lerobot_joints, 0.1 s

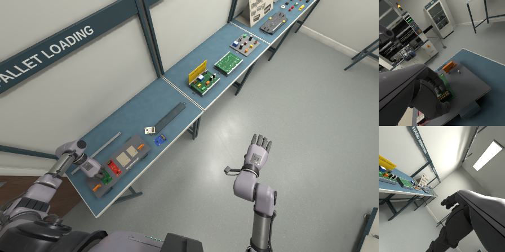R joints -25 8 135 152 45 -158, 418 -251 267, 50 -33 -80, 83 -10 56, 96, tips 15 -12 123, 26 105 124, 5 106 125, -16 106 122, -40 102 103. L joints -18 49 71 79 -92 -146, 131 548 43, -4 -2 -100, 55 83 -4, 27, tips 15 -26 124, 22 -68 125, 5 -68 125, -12 -41 61, -27 -39 56. Torso joints 676. Base. Camera 214 12 913, 35 8 -93, 22 -98 0
{"right_j1.pos": -24.9, "right_j2.pos": 7.8, "right_j3.pos": 135.0, "right_j4.pos": 152.1, "right_j5.pos": 45.3, "right_j6.pos": -158.2, "right_grip.pos": 100, "right_thumb_x.pos": 15.0, "right_thumb_y.pos": -12.1, "right_thumb_z.pos": 123.1, "right_index_x.pos": 25.9, "right_index_y.pos": 105.4, "right_index_z.pos": 124.4, "right_middle_x.pos": 5.0, "right_middle_y.pos": 106.3, "right_middle_z.pos": 125.3, "right_ring_x.pos": -16.1, "right_ring_y.pos": 106.2, "right_ring_z.pos": 121.7, "right_little_x.pos": -39.7, "right_little_y.pos": 102.0, "right_little_z.pos": 103.2, "left_j1.pos": -18.4, "left_j2.pos": 48.9, "left_j3.pos": 70.8, "left_j4.pos": 79.1, "left_j5.pos": -92.3, "left_j6.pos": -145.7, "left_grip.pos": 28, "left_thumb_x.pos": 15.1, "left_thumb_y.pos": -25.7, "left_thumb_z.pos": 123.5, "left_index_x.pos": 22.4, "left_index_y.pos": -68.2, "left_index_z.pos": 125.1, "left_middle_x.pos": 5.0, "left_middle_y.pos": -67.5, "left_middle_z.pos": 124.9, "left_ring_x.pos": -11.5, "left_ring_y.pos": -41.4, "left_ring_z.pos": 61.4, "left_little_x.pos": -27.3, "left_little_y.pos": -38.6, "left_little_z.pos": 55.9, "t1.pos": 676.2, "forward.pos": 0.0, "left.pos": 0.0, "turn_left.pos": 0.0}

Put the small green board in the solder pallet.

{"right_j1.pos": -25.0, "right_j2.pos": 7.6, "right_j3.pos": 135.0, "right_j4.pos": 152.0, "right_j5.pos": 45.2, "right_j6.pos": -158.4, "right_grip.pos": 100, "right_thumb_x.pos": 15.0, "right_thumb_y.pos": -12.0, "right_thumb_z.pos": 123.1, "right_index_x.pos": 25.9, "right_index_y.pos": 105.4, "right_index_z.pos": 124.4, "right_middle_x.pos": 5.0, "right_middle_y.pos": 106.3, "right_middle_z.pos": 125.3, "right_ring_x.pos": -16.1, "right_ring_y.pos": 106.2, "right_ring_z.pos": 121.8, "right_little_x.pos": -39.7, "right_little_y.pos": 102.0, "right_little_z.pos": 103.2, "left_j1.pos": -21.3, "left_j2.pos": 52.1, "left_j3.pos": 75.1, "left_j4.pos": 83.2, "left_j5.pos": -91.2, "left_j6.pos": -142.6, "left_grip.pos": 34, "left_thumb_x.pos": 14.4, "left_thumb_y.pos": -20.0, "left_thumb_z.pos": 124.2, "left_index_x.pos": 22.4, "left_index_y.pos": -68.3, "left_index_z.pos": 125.1, "left_middle_x.pos": 5.0, "left_middle_y.pos": -67.1, "left_middle_z.pos": 124.8, "left_ring_x.pos": -11.6, "left_ring_y.pos": -40.5, "left_ring_z.pos": 65.0, "left_little_x.pos": -27.4, "left_little_y.pos": -37.9, "left_little_z.pos": 58.5, "t1.pos": 676.2, "forward.pos": 0.1, "left.pos": 0.0, "turn_left.pos": 0.0}
